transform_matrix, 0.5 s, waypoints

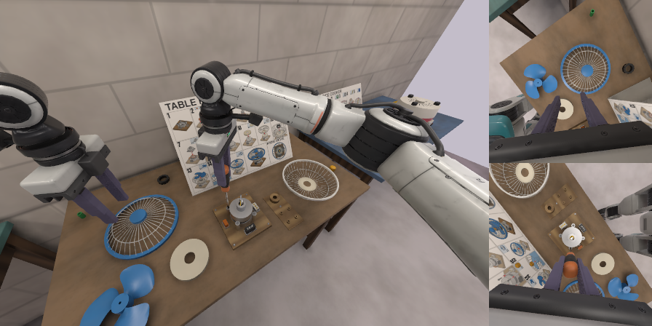R 475 44 221, 0 0 -100, -95 30 0, 29. L 380 299 229, 0 0 -100, 100 8 0, 50. Base. Camera 152 -3 576, 73 -3 -68, -4 -100 0
right matrix: -0.302 -0.953 0.000 0.475 -0.953 0.302 0.000 0.044 0.000 0.000 -1.000 0.221; gripper: 0.029
left matrix: -0.084 0.996 -0.002 0.380 0.996 0.084 -0.004 0.299 -0.004 -0.002 -1.000 0.229; gripper: 0.050
base: 0.000 0.000 0.000

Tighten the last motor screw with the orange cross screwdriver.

right matrix: -0.978 -0.210 0.001 0.475 -0.210 0.978 -0.001 0.043 0.000 -0.001 -1.000 0.220; gripper: 0.000
left matrix: -0.084 0.996 -0.002 0.380 0.996 0.084 -0.005 0.300 -0.004 -0.002 -1.000 0.229
